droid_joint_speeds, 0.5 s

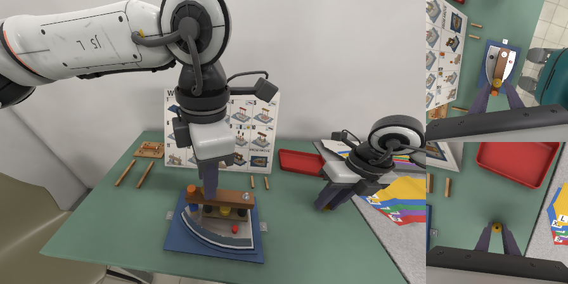R joints 86 65 -86 115 -91 92 -136, 407 -298 29, 0 0 -100, 9 -100 0, 27. L joints 112 23 -83 111 -65 96 -156, 333 45 183, 0 0 -100, -92 -39 0, 40. Torso joints 263. Base. Camera 155 10 443, 77 9 -63, 12 -99 0

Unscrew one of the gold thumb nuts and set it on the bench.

[-0.05, 0.00, -0.02, 0.00, -0.05, -0.05, 0.00, 1.00, -0.02, 0.01, -0.06, 0.05, -0.05, -0.07, 0.01, 0.68, 0.003, 0.000, 0.000, 0.000]
